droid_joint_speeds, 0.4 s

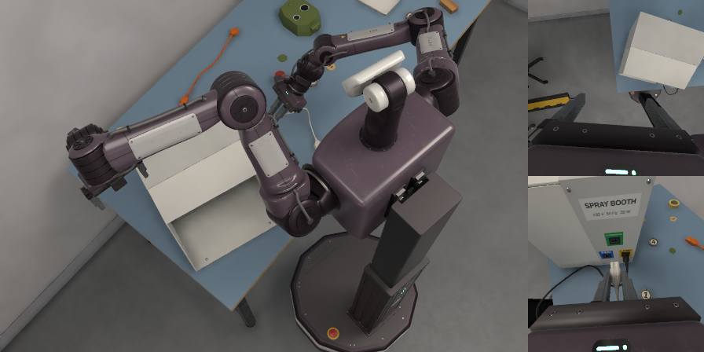R joints 63 47 -87 100 -40 3 54, 480 -25 210, 11 67 -73, 99 -16 0, 18. L joints 150 -4 103 90 84 59 -172, 371 490 598, 0 0 -100, 0 -100 0, 110. Torso joints 887. Base. Camera -274 497 1700, 37 -22 -90, -64 -77 -7

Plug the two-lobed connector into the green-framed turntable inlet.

[0.01, -0.06, -0.02, -0.06, -0.02, -0.03, -0.01, 1.00, 0.00, 0.00, 0.00, 0.00, 0.00, 0.00, 0.00, 0.00, 0.000, 0.000, 0.000, 0.000]
